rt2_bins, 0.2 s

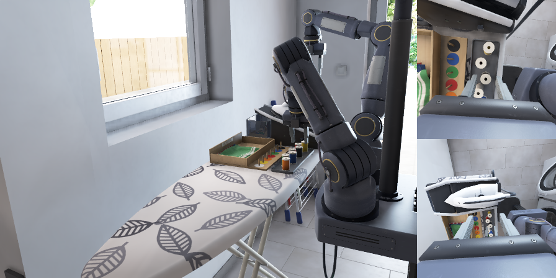R 323 -395 1245, 0 0 -100, -100 -1 0, 60. L 310 -194 999, 1 -26 -97, -100 0 0, 42. Base. Camera -86 1187 1399, 49 -83 -26, -87 -50 -5

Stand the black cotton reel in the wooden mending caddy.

0 128 128 128 128 128 128 116 129 128 118 128 128 128 158 128 128 128
